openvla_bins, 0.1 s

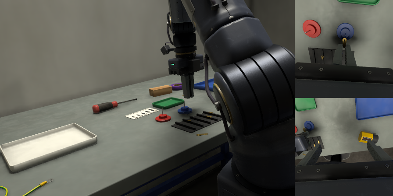R 262 -216 925, 11 96 25, 84 -23 50, 110. L 133 -13 871, 11 96 25, 80 -23 55, 6. Camera 288, -11 -96 -25

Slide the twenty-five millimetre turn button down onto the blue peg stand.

128 128 128 128 128 128 255 129 130 130 128 128 128 17
